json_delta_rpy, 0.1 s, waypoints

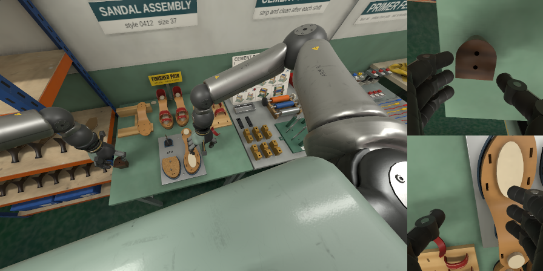R 408 -113 114, 1 3 -100, 16 99 3, 72, tips 0 -45 145, 23 44 147, 0 45 147, -23 45 147. L 486 297 90, 0 1 -100, -11 -99 -1, 50, tips 0 35 145, 23 -33 147, 0 -33 147, -23 -32 146. Base. Head -19 58. Camera 121 -22 710, 50 -17 -85, -33 -94 0

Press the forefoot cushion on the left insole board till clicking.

{"right": {"position": {"x": 42.8, "y": -67.6, "z": -1.1}, "rotation": {"roll": -0.2, "pitch": 0.2, "yaw": -3.4}, "grip": 0.72, "thumb": {"thumb_x": 0.0, "thumb_y": -9.8, "thumb_z": 0.0}, "index": {"index_x": 0.0, "index_y": 8.4, "index_z": -0.1}, "middle": {"middle_x": 0.0, "middle_y": 8.5, "middle_z": -0.1}, "ring": {"ring_x": 0.0, "ring_y": 8.5, "ring_z": 0.0}}, "left": {"position": {"x": -0.3, "y": 0.2, "z": 0.3}, "grip": 0.40, "thumb": {"thumb_x": 0.0, "thumb_y": 0.1, "thumb_z": -0.1}, "index": {"index_x": 0.0, "index_y": -0.2, "index_z": 0.0}, "middle": {"middle_x": 0.0, "middle_y": 0.1, "middle_z": 0.0}, "ring": {"ring_x": 0.0, "ring_y": -0.3, "ring_z": 0.0}}, "base": {"forward": -0.1, "left": -0.1, "turn_left": 0.0}, "head": {"pan": -0.7, "tilt": -0.1}}
